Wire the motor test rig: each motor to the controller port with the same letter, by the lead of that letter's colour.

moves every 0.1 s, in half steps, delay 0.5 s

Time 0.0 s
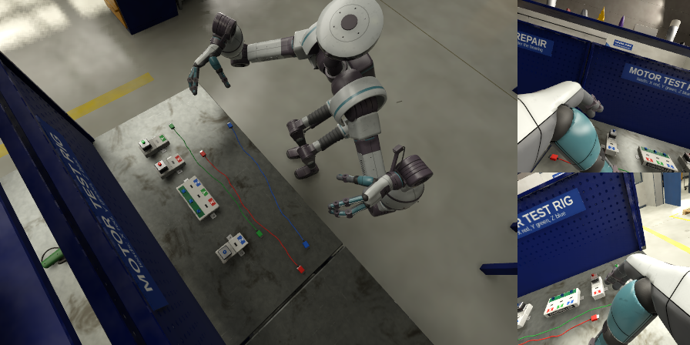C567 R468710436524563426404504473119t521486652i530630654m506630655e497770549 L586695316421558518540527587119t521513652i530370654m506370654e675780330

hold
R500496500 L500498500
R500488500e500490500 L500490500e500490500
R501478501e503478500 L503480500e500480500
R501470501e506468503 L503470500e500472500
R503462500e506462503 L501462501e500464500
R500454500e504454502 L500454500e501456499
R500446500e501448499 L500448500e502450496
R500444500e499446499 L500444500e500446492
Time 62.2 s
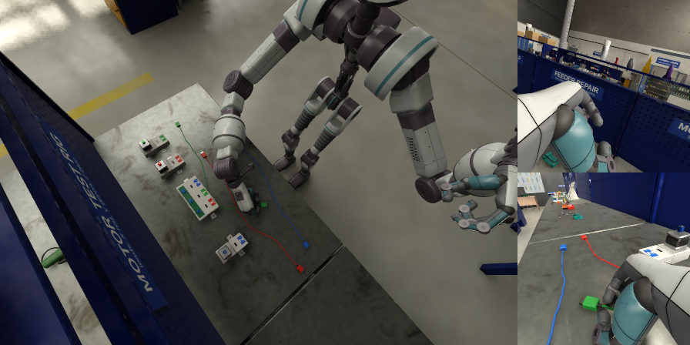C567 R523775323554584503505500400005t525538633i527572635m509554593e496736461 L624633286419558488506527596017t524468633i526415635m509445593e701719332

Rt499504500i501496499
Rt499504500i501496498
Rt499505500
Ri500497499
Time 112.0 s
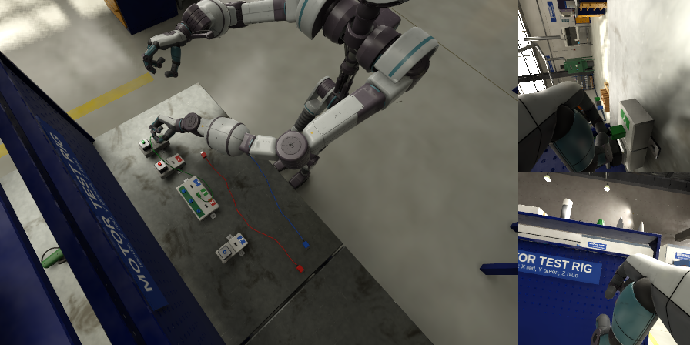C567 R428674415473565429432435466018t524531634i525585635m509554593e492715557 L398756399426548453554501416000t525453633i528436636m509444578e549695353

hold
Lt504474482i507526478m500501501
Lt502485490i504513488m500501505
Lt500504498i500492497m500499508
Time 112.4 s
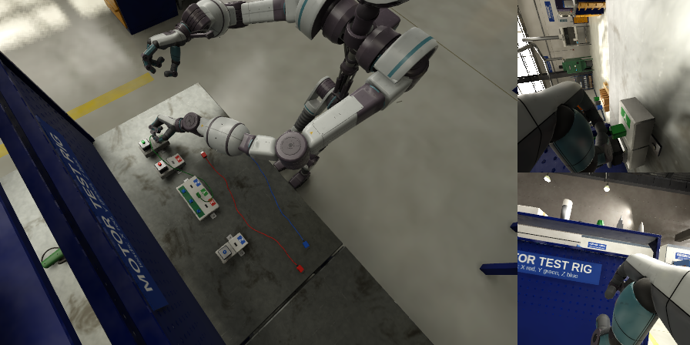C567 R427674415473565429432435466018t524531634i525585635m509554593e492714557 L398756399426548452554500416000t525452633i528437636m509444578e549695353

Lt499515501i498480499m500501512
Lt499518503i497478500
Lt499514502i498485501m500501506
Lt499505499i499496500
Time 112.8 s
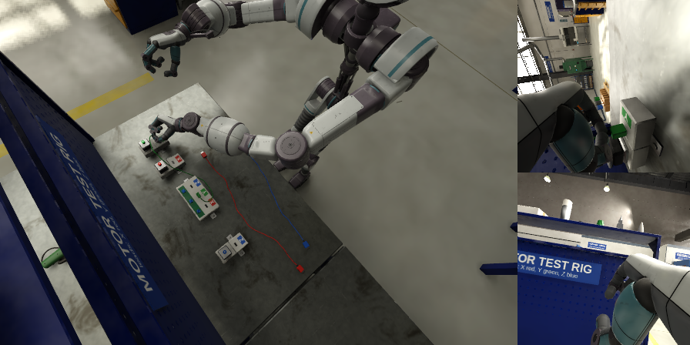C567 R427674415473565429432435466018t524531634i525585635m509554593e492714557 L398756399426548452554500416000t525452633i528437636m509444579e549695354

Lt500500498
L511496506t500499499
L540476527
L570454541
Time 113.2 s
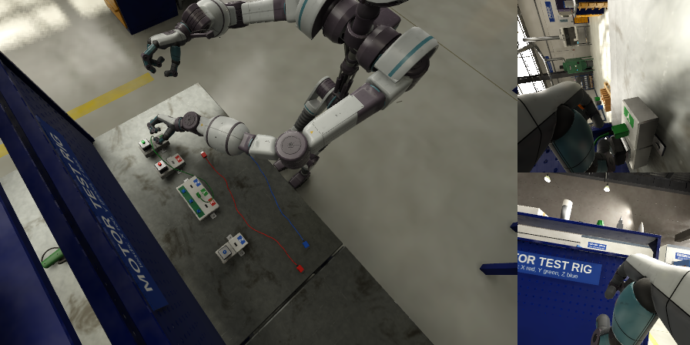C567 R428674415473565429432435466018t524531634i525585635m509554593e492714557 L398755399426548453554501416016t524467634i526416635m509446591e549694354

L586444533506496502500
L589444510515492504500
L588450481523486506500e574530434
L580450454529482508500
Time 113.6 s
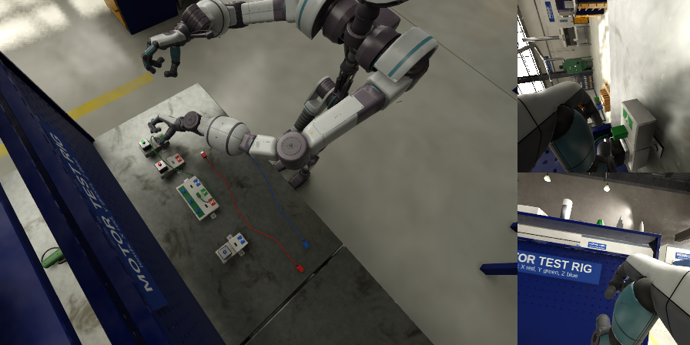C567 R427674415473565429432435466018t524531634i525585635m509554593e492714557 L400755400426548453554500416018t524469633i525415635m509445592e549694353

L573456441531482509500
L568462434532482511500
L564462431532480511500e591550460
L562464429532480511500e589546466
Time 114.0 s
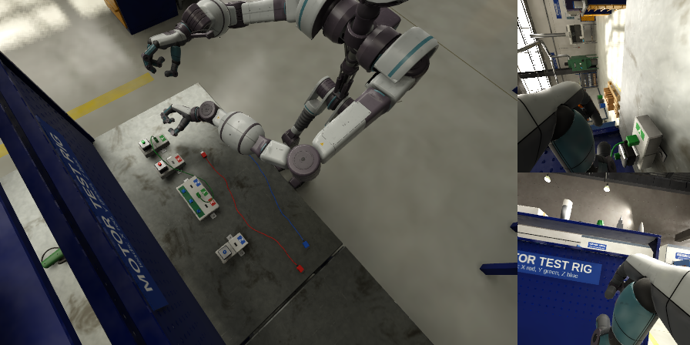C567 R428674415473565429432435466018t524531634i525585635m509554593e492714558 L418743406427550453557508418018t524468633i525415635m509445592e559696342

L561462431532480511500e589544472
L564466431532480511500e589544479
L562464429532480511500e586540482
L563464428532480511500e587538485
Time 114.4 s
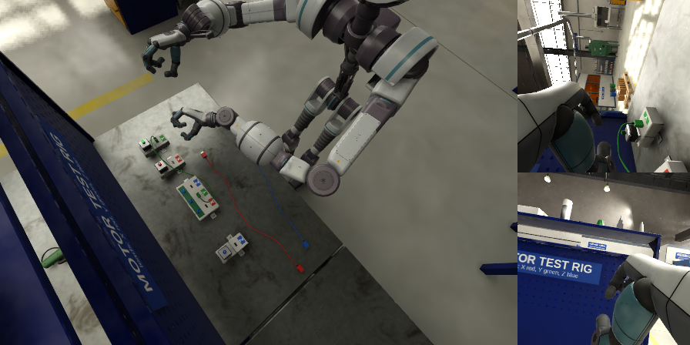C567 R427674415473565429432435466018t524531634i525585635m509554593e492714558 L434734393429556457566530431018t524468633i525415635m509445592e577705329

L566464427532480511500e588532486
L569460424531480512500e588524486
L571458421530480511500
L571460421528482510500
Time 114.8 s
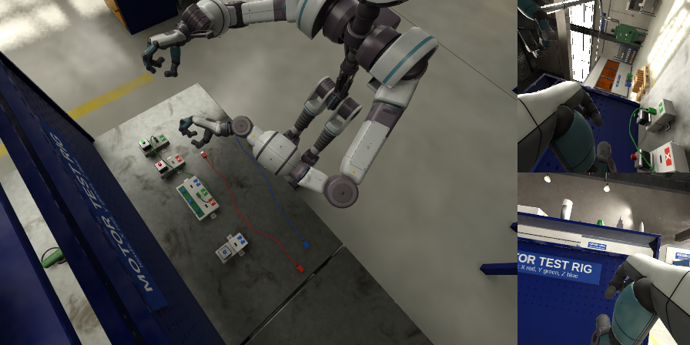C567 R427674415473565429432435466018t524531634i525585635m509554593e492714558 L447725379431561461571550451018t524468633i525415635m509445592e596713323

L571458421527484509500
L571460421525484507500e585490481
L570460423522486508500e585482481
L570460423521486506500e583478483
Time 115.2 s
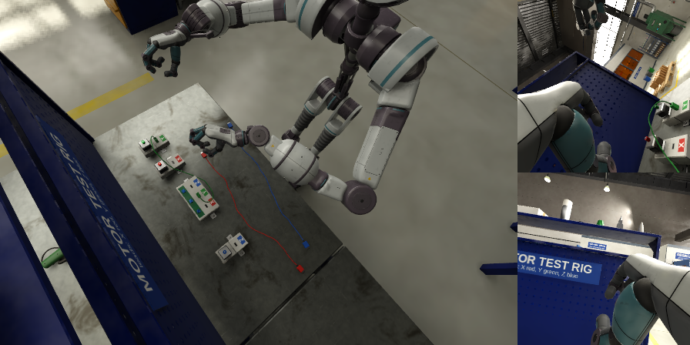C567 R427674415473565429432435466018t524531634i525585635m509554593e492714558 L461717364431564467572565475018t524468633i525415635m509445592e615719319

L570460423521488506500e585474484
L570458423521488506500e584470485
L570460423521488506500e583466487
L572458424521488506500e583462490
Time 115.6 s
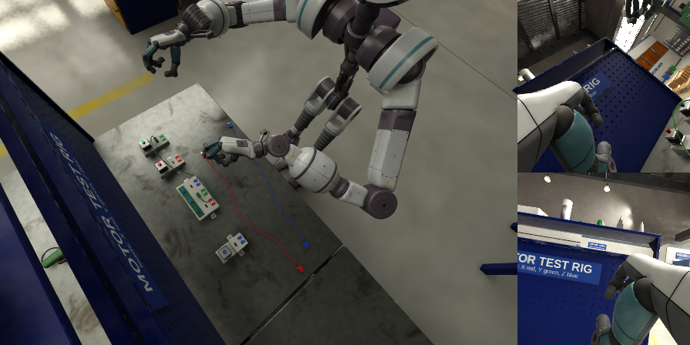C567 R427674415473565429432435466018t524531634i525585635m509554593e492714558 L478707345430566472569572498018t524468633i525415635m509445592e638718314

L572460424519488505500e583458493
L570456423518488507500e582452494
L570460423521488506500e581448496
L570460423521486506500e581444498
